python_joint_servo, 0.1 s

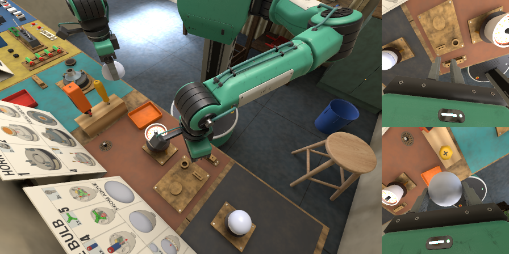R joints 98 39 -88 99 -82 96 -82, 595 -181 234, 0 0 -100, -61 -79 0, 72. L joints 104 25 -110 66 107 -82 -10, 742 200 182, 0 0 -100, -73 -69 0, 22. Torso joints 595. Base. Camera 958 278 657, -52 -21 -83, -43 90 3
right.servo_j([1.719, 0.687, -1.534, 1.721, -1.438, 1.682, -1.438])
right.gripper.move(0.072)
left.servo_j([1.815, 0.443, -1.927, 1.145, 1.870, -1.434, -0.168])
left.gripper.move(0.022)
torso.move(0.595)
base.move(0.000, 0.000, 0.000)

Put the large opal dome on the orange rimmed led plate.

right.servo_j([1.718, 0.549, -1.542, 1.595, -1.448, 1.667, -1.429])
right.gripper.move(0.068)
left.servo_j([1.816, 0.444, -1.927, 1.147, 1.870, -1.435, -0.168])
